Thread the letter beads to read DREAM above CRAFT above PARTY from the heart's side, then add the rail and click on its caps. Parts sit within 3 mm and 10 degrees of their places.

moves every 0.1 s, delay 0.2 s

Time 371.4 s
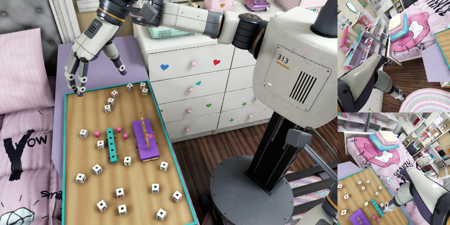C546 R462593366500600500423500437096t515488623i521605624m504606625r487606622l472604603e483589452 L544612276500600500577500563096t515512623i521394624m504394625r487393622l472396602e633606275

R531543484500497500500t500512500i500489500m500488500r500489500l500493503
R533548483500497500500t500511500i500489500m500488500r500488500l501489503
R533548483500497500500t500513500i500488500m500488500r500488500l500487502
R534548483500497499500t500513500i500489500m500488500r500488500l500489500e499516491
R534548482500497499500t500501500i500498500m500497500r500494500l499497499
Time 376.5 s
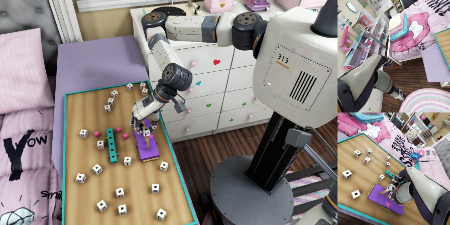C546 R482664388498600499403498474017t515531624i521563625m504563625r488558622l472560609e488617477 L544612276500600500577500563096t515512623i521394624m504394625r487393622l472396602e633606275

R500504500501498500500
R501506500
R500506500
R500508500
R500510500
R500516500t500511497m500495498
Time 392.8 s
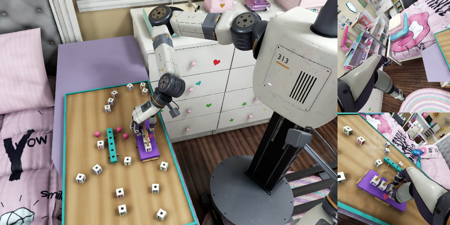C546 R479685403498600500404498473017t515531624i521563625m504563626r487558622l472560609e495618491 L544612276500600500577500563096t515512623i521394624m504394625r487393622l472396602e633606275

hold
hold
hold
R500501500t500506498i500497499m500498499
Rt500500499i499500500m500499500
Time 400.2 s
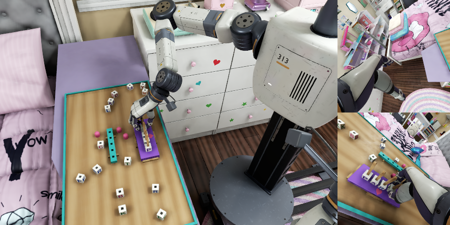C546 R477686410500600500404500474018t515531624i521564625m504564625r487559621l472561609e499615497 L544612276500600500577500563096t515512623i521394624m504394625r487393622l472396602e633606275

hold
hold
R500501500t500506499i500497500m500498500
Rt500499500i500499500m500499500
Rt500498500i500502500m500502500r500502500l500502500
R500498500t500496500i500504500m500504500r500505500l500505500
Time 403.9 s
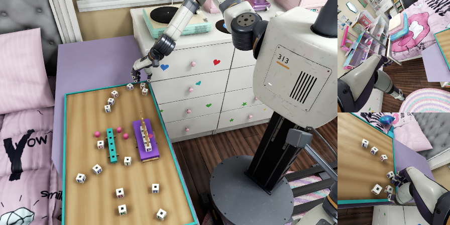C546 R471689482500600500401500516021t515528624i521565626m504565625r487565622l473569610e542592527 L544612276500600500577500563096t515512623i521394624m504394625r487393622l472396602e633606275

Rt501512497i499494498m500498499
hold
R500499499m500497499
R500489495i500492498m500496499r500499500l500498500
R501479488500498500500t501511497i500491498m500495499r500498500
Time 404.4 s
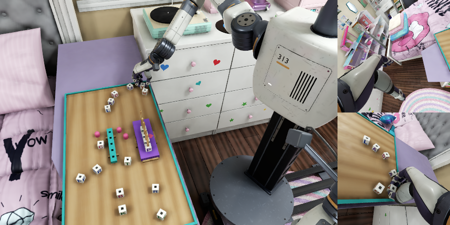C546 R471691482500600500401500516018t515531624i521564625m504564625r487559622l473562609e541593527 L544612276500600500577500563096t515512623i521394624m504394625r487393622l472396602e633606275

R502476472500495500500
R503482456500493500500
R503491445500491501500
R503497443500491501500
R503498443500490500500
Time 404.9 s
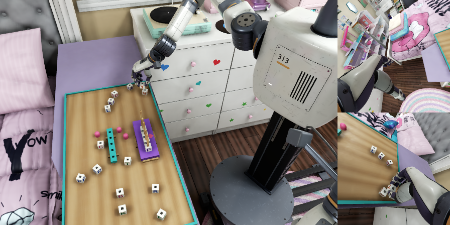C546 R472683469500600500400500509017t515531624i521563626m504564626r487557622l473560609e537593525 L544612276500600500577500564096t515512623i521394624m504394625r487393622l472396602e633606275

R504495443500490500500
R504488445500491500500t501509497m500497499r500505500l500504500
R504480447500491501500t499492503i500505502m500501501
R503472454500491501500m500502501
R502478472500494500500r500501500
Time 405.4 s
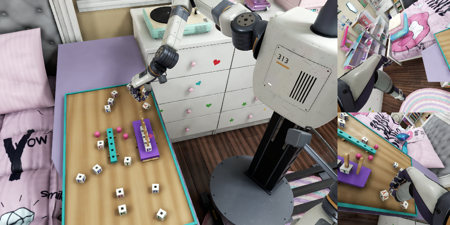C546 R473679441499600500400499492001t516542621i521555624m504559624r487560621l473562609e519601517 L544612276500600500577500564096t515512623i521394624m504394625r487393622l472396602e633606275

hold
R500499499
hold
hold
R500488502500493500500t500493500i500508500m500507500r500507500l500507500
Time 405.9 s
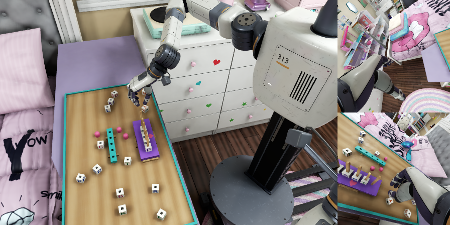C546 R474672431499600500401499486014t515532625i521561626m504561625r487562622l472564609e515603514 L544612276500600500577500563096t515512623i521394624m504394625r487393622l472396602e633606275

R501476506500485500500t500486500i500514500m500513500r500510500l500514500
R503471514500480500500i500513500m500513500r500510500
R505477520500479499500r500508500
R505492524500479499500m500503500
R504508524500479499500
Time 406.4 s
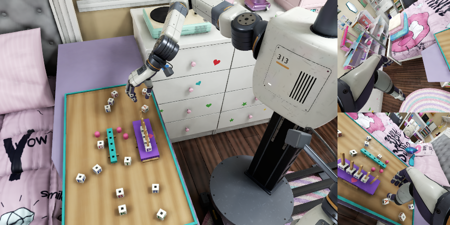C546 R475664435499600500406499466039t515520625i521574626m504574625r487572622l472577610e527598522 L544612276500600500577500563096t515512623i521394624m504394625r487393622l472396602e633606275

R502522518500479500500
R501529511500479500500e504496500
R500534505500479500500
R500534501500480500500
R500531500500482500500
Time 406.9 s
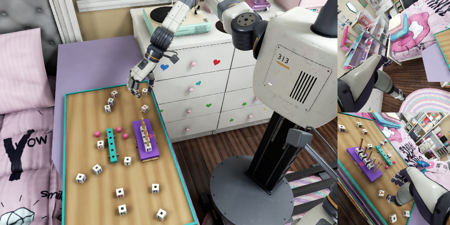C546 R476671443500600500424500435042t515518625i521575626m504576625r487576622l472578609e535593525 L544612276500600500577500563096t515512623i521394624m504394625r487393622l472396602e633606275

R500526500500485500500
R500517500500490500500
R500509500
hold
R500501500
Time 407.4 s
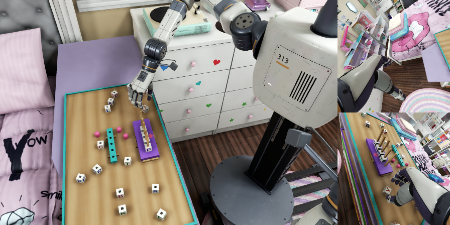C546 R476684443500600500443500418042t515518625i521575626m504576625r487576622l472578609e528593522 L544612276500600500577500563096t515512623i521394624m504394625r487393622l472396602e633606275

hold
hold
Rt500504500i500496500m500497501r499497501l499494500
Rm500494499r499494499
Rr499494499l500494500
Rm500494499r499494499l500495500
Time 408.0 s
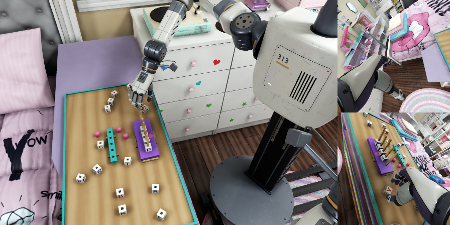C546 R476684443500600500443500418036t515521625i521572626m504573626r486573622l472573609e528593522 L544612276500600500577500563096t515512623i521394624m504394625r487393622l472396602e633606275

Rm501494498r500494499l500495500
Rm501494498r500494498l500495500
Rm500494498r501494498l500495499
Rm500495498r501495498l500495499
Rm500495498r501495498l500495499
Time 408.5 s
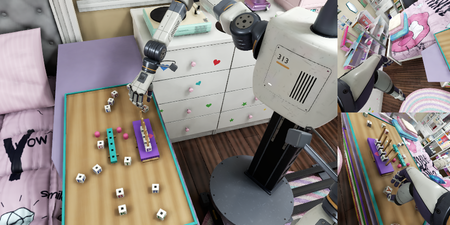C546 R476684443500600500443500418030t515522625i521571626m505563623r486563619l472565609e528593522 L544612276500600500577500563096t515512623i521394624m504394625r487393622l472396602e633606275

Rm500495498r501495498l501495499
Rm500495498r501495498l501495499
Rm500495497r501495498l502495499
Rm500495497r500495497l502496499
Rm500495497r500495497l502496498
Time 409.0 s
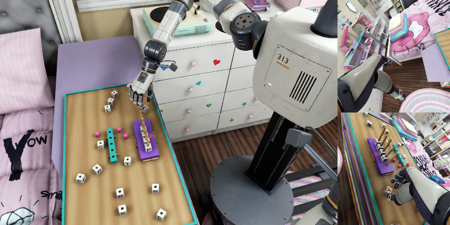C546 R476684443500600500443500418026t515523625i521571626m504555619r488555616l473558608e528593522 L544612276500600500577500563096t515512623i521394624m504394625r487393622l472396602e633606275

Rm500495497r500495497l502496498
R501498500502501503500m500495497r501495497l502496498
R502494500506503508500m500495497r501495497l502496498e508506505
R503492499509504513500m501495497r501496497l501496498
R502495499510505516500m501496497r501496497l501496498
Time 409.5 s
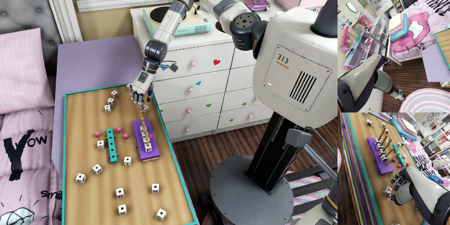C546 R477684444495600504442501419022t515523625i521571626m504548614r489547611l476551605e530594523 L544612276500600500577500563096t515512623i521394624m504394625r487393622l472396602e633606275

R501501500510506517500m500496497r501496497l501496498
R501507499510506518500m499496496r500496497l502496498
R501512498510506518500t500499500m499496496r500496497l502496498
R501514498510505519500m499496496r500496496l502496497
R501514498510505518500m499496496r501496496l502496497
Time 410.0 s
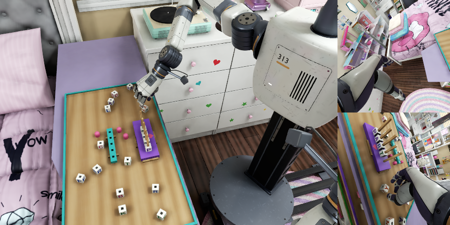C546 R477685444469592522434496425019t515522625i521571626m504541609r489541607l478545601e528601522 L544612276500600500577500563096t515512623i521394624m504394625r487393622l472396602e633606275

R502514498511505518500m500496496r501496496l502496497
R501514498509505516500m500496496r501496496l502497497
R500512499506503510500m500496496r500496496l502497497
R500510500m500497496r500497496l503497497
Rm500497496r500497496l503497497
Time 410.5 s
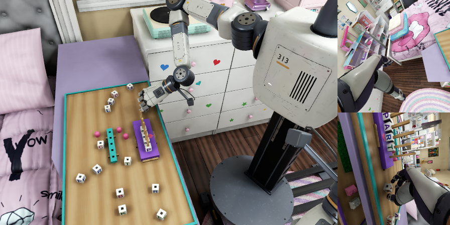C546 R476691444448577538431489429016t515522625i521571626m504534602r490535601l479539597e511607511 L544612276500600500577500564096t515512623i521394624m504394625r487393622l472396602e633606275

Rm500497496r501497496l503497497
R500500500m501497496r501497496l503497497
Rm501498496r500497496l503497497
Rt500505500i500497500m501503501r500500498l501501500
Rt499506501i501497501m501500498r500497496l503498497
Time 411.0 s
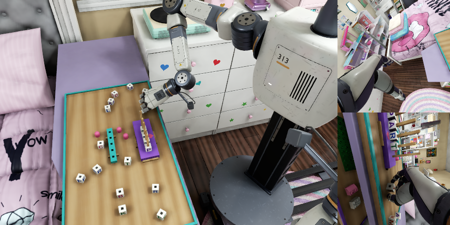C546 R476692444448576539431489429014t515522625i521571626m505530596r491530594l481534593e510608510 L544612276500600500577500563096t515512623i521394624m504394625r487393622l472396602e633606275

Rt499507500i501497500m501499497r500497496l503498497
Rt500508499i501497500r500497496
Rt501508499i500497500m500499497r500498496l503499497
Ri500497500m500499497
Ri500497500r500499497
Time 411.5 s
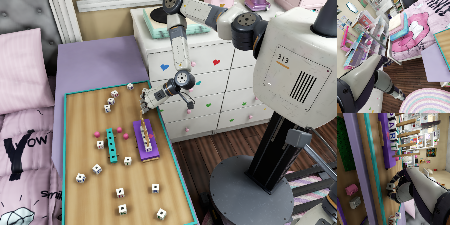C546 R476692444448576539431490429005t515529625i522567626m506531595r491527589l481532590e510608510 L544612276500600500577500563096t515512623i521394624m504394625r487393622l472396602e633606275

Rm500498496l503500498
Rt499507498i500497500r500500498
Rt498511497i499497500r500500498l503500498
Rt497512497m500498496r500500498
Rt496511497i499497500r500500498l503500498
Rt496511497r500500498
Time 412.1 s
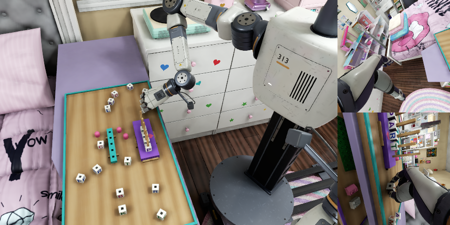C546 R476692444448576539431489429001t515533624i521566627m505532593r492527585l481531587e510608510 L544612276500600500577500563096t515512623i521394624m504394625r487393622l472396602e633606275

Rt497511497l502500498
R500499500499500499500
R499494501497500496500
R498489501494500492500
R498489502491500488500
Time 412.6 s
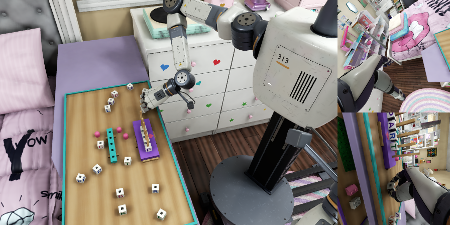C546 R476691444450578538430490429000t515534624i521567628m505532593r492527583l481530585e512607511 L544612276500600500577500563096t515512623i521394624m504394625r487393622l472396602e633606275

R498491502488500485500
R498493502487500484500
R497494502487500483500
R497495502488500483500
R497495502488500483500
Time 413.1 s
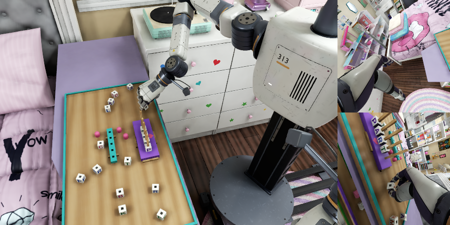C546 R476688444472593522428494431000t515534624i521567628m505532593r492527583l481530585e525601521 L544612276500600500577500563096t515512623i521394624m504394625r487393622l472396602e633606275

R496497503487500484500
R495500504487500484500
R496502503488500483500e499490499
R497504502488501483500e495491497
R497504501489501485500e493493496
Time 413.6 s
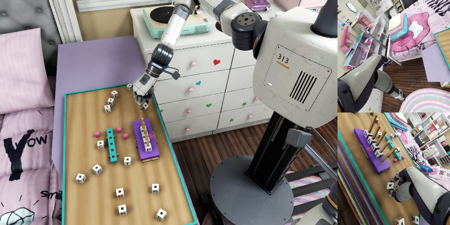C546 R475687445499600501428500431000t515534624i521567628m505532593r492527583l481530585e529596522 L544612276500600500577500563096t515512623i521394624m504394625r487393622l472396602e633606275

R497505502490501486500e494498497
R497504502489500486500e497509499
R498505502488500484500e499515501
R498505501487500483500
R499505501487500483500
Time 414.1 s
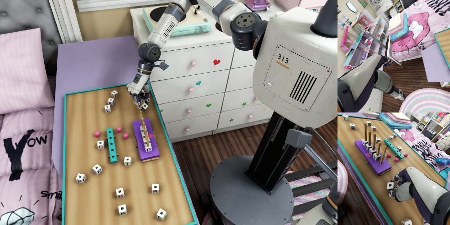C546 R475689445525595482428506431000t515535624i521567628m505532593r492527583l481530585e527598521 L544612276500600500577500563096t515512623i521394624m504394625r487393622l472396602e633606275

R498505501487500484500
R498506501488500484500
R498506500491500488500
R499506500
hold
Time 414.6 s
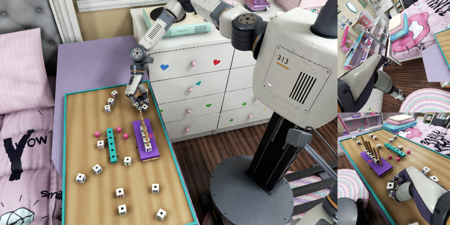C546 R475692445548580464430511429000t515535624i521567628m505532593r492527583l481530585e521604518 L544612276500600500577500563096t515512623i521394624m504394625r487393622l472396602e633606275

R501502500500500500500
hold
hold
Rt500496500i500502500m501501499r499502500l502503500
R500500500t503494500i499503500m501498496r500501499l503500498
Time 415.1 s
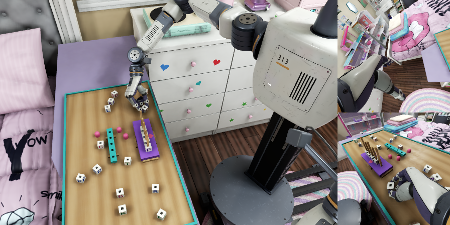C546 R475693445549579464430511429000t515535624i521567628m505532593r492527583l481530585e520604518 L544612276500600500577500563096t515512623i521394624m504394625r487393622l472396602e633606275

Rt504493500r500500498l503499497
Rt501493500i499503500m500498496r500500497
Rt498492500i500503500m500499497
Rt497495500l502500498
Ri501503500m500500498r500500498
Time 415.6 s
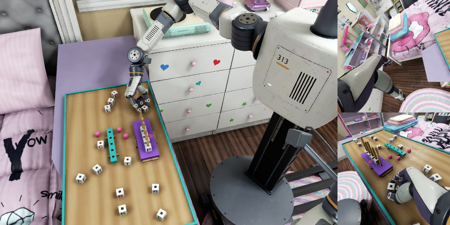C546 R475693445549579464430511429011t517525624i520571628m506531588r492528580l482530583e520604518 L544612276500600500577500563096t515512623i521394624m504394625r487393622l472396602e633606275

Rm500500498l502500498
Ri501503500r500501498l502500498
Rm500500498
Ri500502499r499501499l502500498
Rm500501498r499501499
Ri500500499r499501499
R500496500501500501500i500498499m500501498r500501498l502500498
